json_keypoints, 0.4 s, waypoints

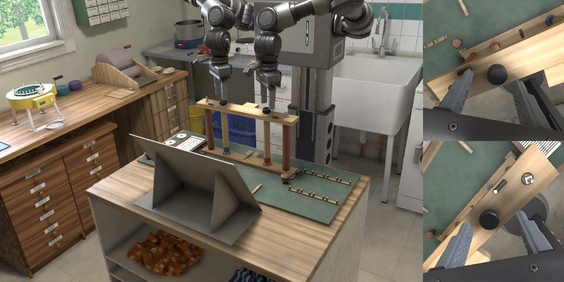R 510 -103 288, 1 0 -100, -56 -83 -1, 60. L 509 101 287, 1 -1 -100, -60 -80 0, 56. Base. Camera 1664 754 826, -69 -56 -46, -59 80 -8
{"right": {"points": [508.0, -103.2, 407.7, 531.9, -70.0, 288.0, 487.4, -136.5, 287.5]}, "left": {"points": [507.3, 101.6, 406.7, 485.9, 70.4, 286.7, 531.3, 131.2, 286.8]}, "base": [0.0, 0.0, 0.000]}

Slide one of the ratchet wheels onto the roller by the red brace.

{"right": {"points": [467.7, -222.2, 411.4, 492.2, -177.1, 295.7, 479.6, -256.3, 290.1]}, "left": {"points": [471.8, 229.9, 399.6, 478.0, 183.7, 282.8, 515.4, 249.7, 283.3]}}
